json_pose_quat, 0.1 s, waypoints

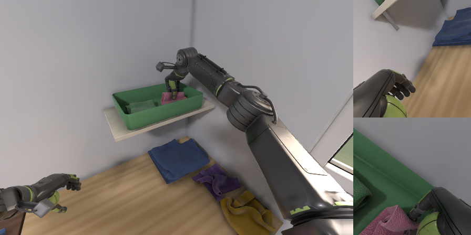R 724 -198 1188, 5 1 -100, 98 17 5, 6, tips 10 27 124, 22 46 124, 8 50 127, -13 50 123, -27 49 110. L 453 236 990, 9 -4 -100, -93 34 -9, 51, tips 15 -14 125, 21 -80 125, 4 -80 125, -12 -80 121, -27 -82 110. Base. Head -18 32. Camera 109 -26 1462, 80 -26 -53, -31 -95 0
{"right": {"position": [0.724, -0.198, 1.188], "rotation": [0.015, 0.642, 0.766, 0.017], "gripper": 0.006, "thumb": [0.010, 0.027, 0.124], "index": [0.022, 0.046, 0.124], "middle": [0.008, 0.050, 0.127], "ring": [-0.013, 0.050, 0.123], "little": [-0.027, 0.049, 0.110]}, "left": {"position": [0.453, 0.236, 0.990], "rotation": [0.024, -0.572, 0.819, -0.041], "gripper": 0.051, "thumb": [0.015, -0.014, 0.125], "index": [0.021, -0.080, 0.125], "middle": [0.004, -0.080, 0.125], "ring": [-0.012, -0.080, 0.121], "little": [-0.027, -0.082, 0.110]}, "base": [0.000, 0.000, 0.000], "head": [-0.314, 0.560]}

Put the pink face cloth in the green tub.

{"right": {"position": [0.724, -0.200, 1.187], "rotation": [0.012, 0.642, 0.766, 0.015], "gripper": 0.000, "thumb": [0.018, 0.060, 0.112], "index": [0.018, 0.031, 0.117], "middle": [0.005, 0.039, 0.121], "ring": [-0.012, 0.047, 0.122], "little": [-0.027, 0.050, 0.110]}, "left": {"rotation": [0.022, -0.576, 0.816, -0.040], "ring": [-0.013, -0.080, 0.121], "little": [-0.027, -0.082, 0.109]}, "head": [-0.308, 0.574]}
